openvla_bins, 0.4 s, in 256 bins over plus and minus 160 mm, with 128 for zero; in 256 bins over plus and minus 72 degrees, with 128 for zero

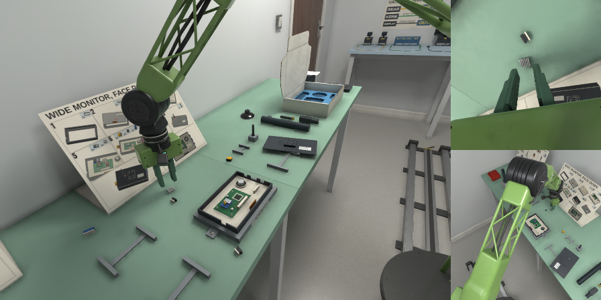R -166 96 666, 8 85 52, -80 36 -47, 27. Base. Camera 1246, -8 -85 -52

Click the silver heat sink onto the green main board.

131 144 135 128 129 128 66 128 128 128
